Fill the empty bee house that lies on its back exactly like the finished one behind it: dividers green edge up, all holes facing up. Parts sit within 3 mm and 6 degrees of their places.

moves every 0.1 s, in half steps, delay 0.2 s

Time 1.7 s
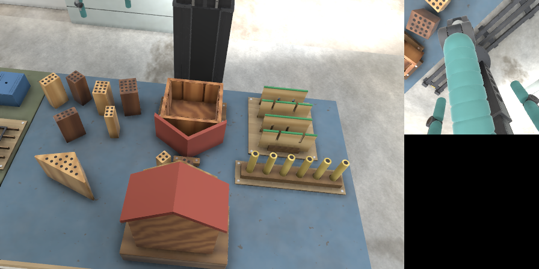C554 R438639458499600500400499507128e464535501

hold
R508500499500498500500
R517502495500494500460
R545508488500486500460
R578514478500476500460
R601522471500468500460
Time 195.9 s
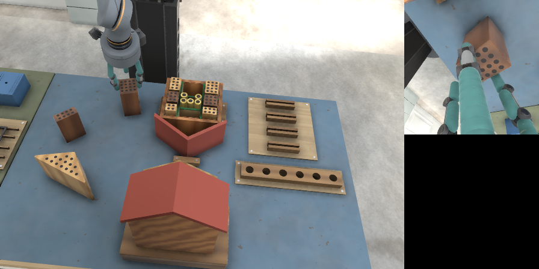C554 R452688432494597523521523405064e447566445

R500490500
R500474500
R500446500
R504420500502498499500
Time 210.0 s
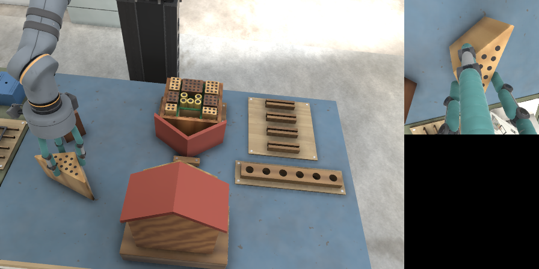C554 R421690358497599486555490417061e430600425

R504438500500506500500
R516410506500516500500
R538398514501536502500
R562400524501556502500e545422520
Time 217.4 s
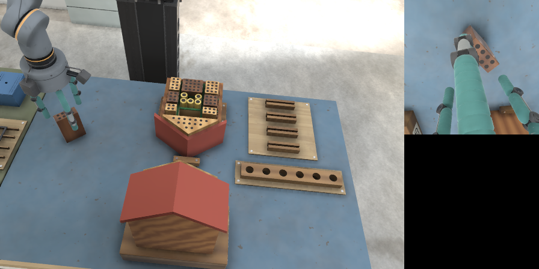C554 R415683392500600500441500580091e421572438

R500502500
R500506500
R500512500
R500518500
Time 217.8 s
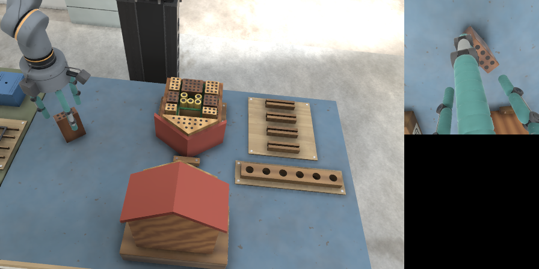C554 R415683392500600500441500580091e421572438

R498522501
R500518500
R500514500500500500475
R500508500
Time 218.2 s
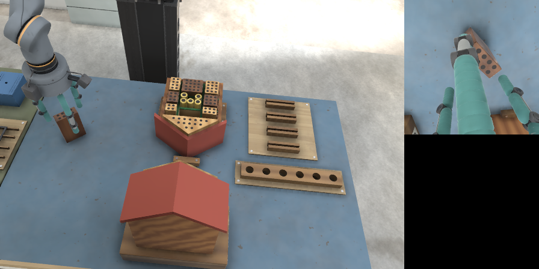C554 R415687392500600500441500580091e421574436

R500504500
R500502500
hold
hold
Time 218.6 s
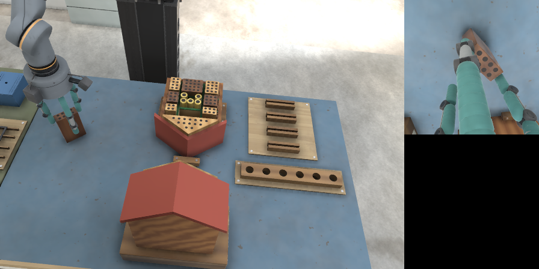C554 R415689392500600500441500580076e421575436

hold
hold
hold
hold
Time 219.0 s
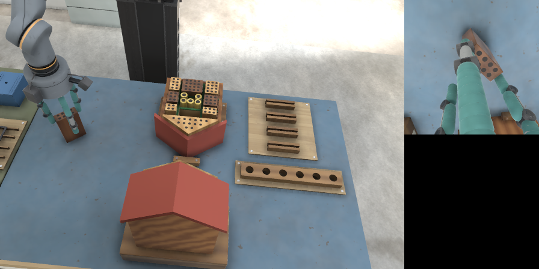C554 R415689392500600500441500580075e421575436

hold
R500490500
R500474500
R506446500500502500500
R520422500500506500500
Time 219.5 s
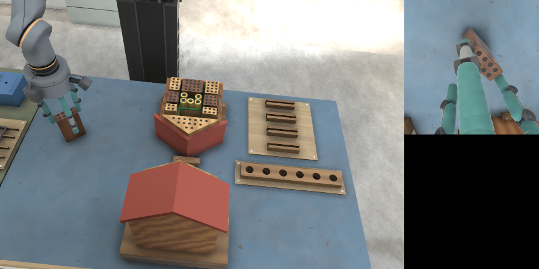C554 R415688392500600500441500580075e421575436

R549410503500512500500
R580408505502518499500
R600416506503522501500
R611428506503524501500
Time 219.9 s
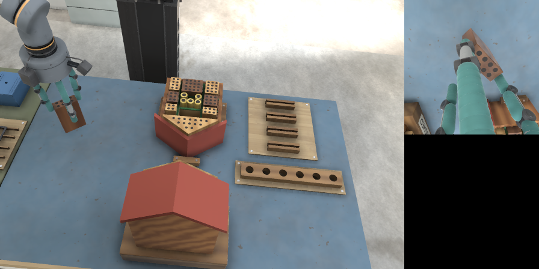C554 R420672393500600498445501583075e424564441

R613454507502526499500
R612480507502526499500
R611496506502526499500
R611500506500526500500
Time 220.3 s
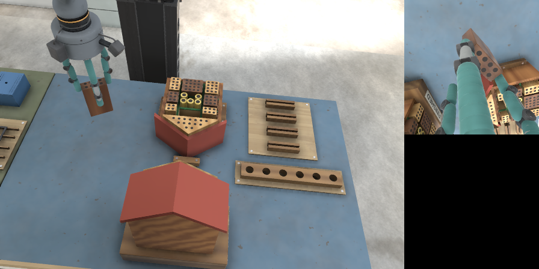C554 R443657394500600499461501592075e439555446

R612500507500526500500
R611500506500526500500
R609500506500526500500
R609502506500526500500e564514502
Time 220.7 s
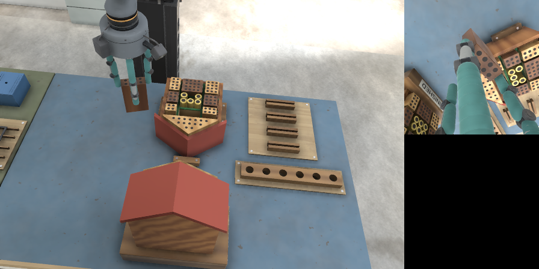C554 R468657396499600500481500598075e454554446

R602500505499524498500
R591500505499520498500
R565500505499514498500
R536500502500508500500
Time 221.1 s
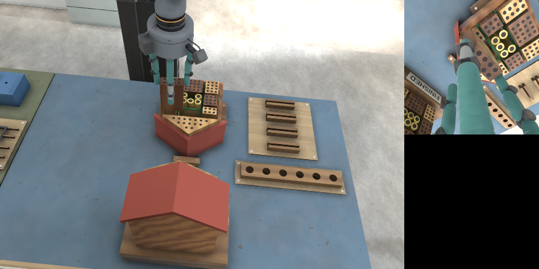C554 R492657398499600500500500600075e469557446

R511498500
hold
R500500500499500498500
hold
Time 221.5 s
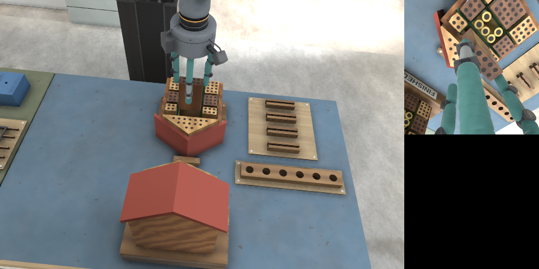C554 R501657399499600500508500600075e476559446

hold
hold
hold
hold
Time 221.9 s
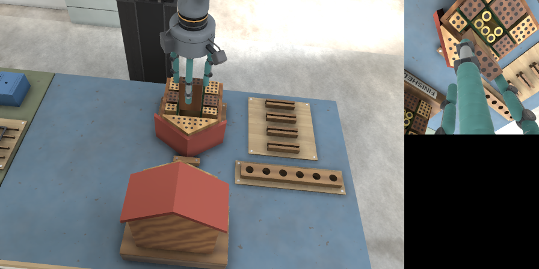C554 R501657399500600499508501600075e475559446

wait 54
R498506501
R498512501
R498520501
R500526500
R500534500
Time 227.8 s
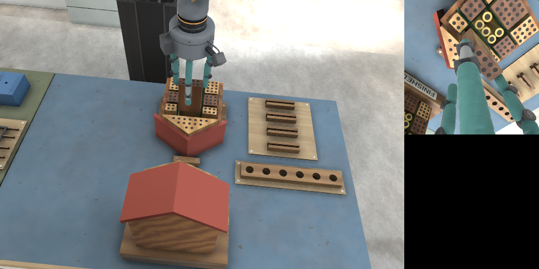C554 R501659399500600499508501600075e475559445

R498542501
R498550501
R500552500
R500552500
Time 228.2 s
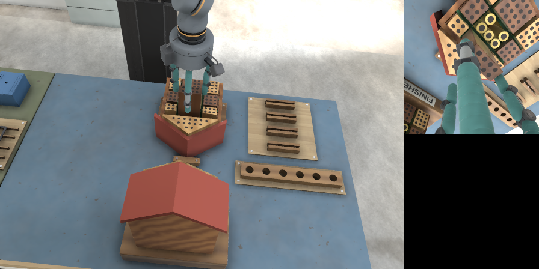C554 R501667399500600500508500600075e476563443

R500550500
R500542500
R500532500
R500520500
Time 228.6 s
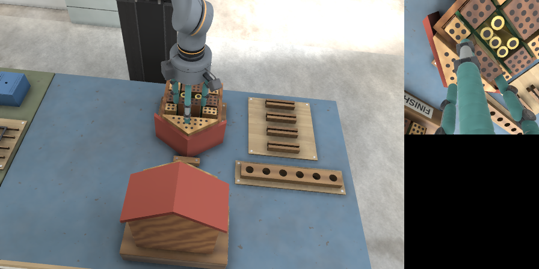C554 R501679399500600500508500600075e478569440

R500512500500500500510
R500506500500500500509
hold
hold
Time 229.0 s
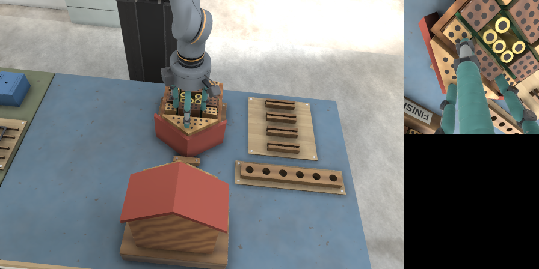C554 R501683399500600500508500600079e479572438

hold
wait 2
R501492502
R502484506500496500500
R514480518500482500500
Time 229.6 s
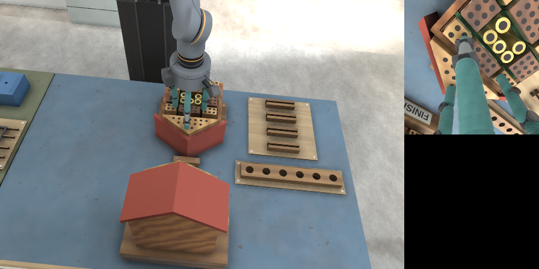C554 R501683399500600500508500600084e479572438

R528482536500466500462
R546490559500446500500
R559496573501430502500
R564500580501422502500
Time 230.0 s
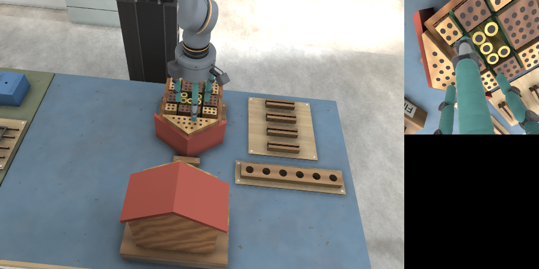C554 R505679404500600499488501599079e480568442

R565500581500420500500
R564500580500422500500
R563500582502422499500
R565500581502422499500
